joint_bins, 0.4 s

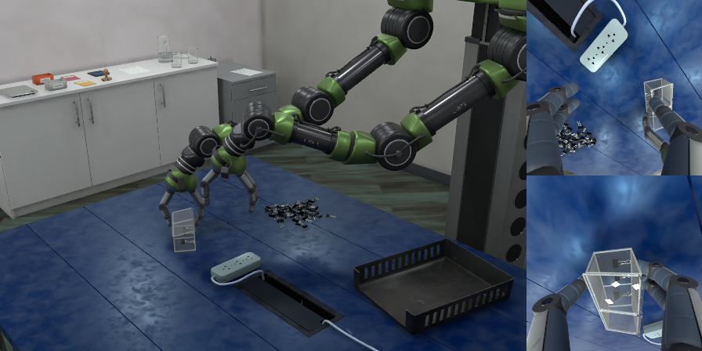R joints 2 52 35 -4 -45 -157, 824 -220 34, 7 18 -98, -95 32 -1, 55, tips 0 -36 146, 12 36 147, -12 36 147. L joints -18 49 62 12 -70 164, 758 -25 157, 3 -2 -100, 82 -57 4, 99, tips 0 59 146, 12 -58 147, -12 -58 147. Torso joints 445. Camera 1260 1281 817, -38 -84 -39, -91 42 -2

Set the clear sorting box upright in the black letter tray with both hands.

124 102 177 117 104 145 76 128 137 125 128 122 127 128 121 127 126 128 126 127 131 129 203 128 128 128 128 128 128 128 128 128 128
